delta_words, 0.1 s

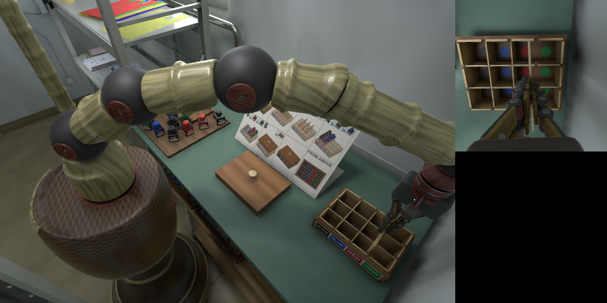R 416 593 294, -2 100 1, 67 2 -75, 2. Base. Camera 715, -1 72 70, 100 2 0

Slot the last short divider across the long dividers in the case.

R right 10 up 1 near 5 cw 1 tipright 1 close 2
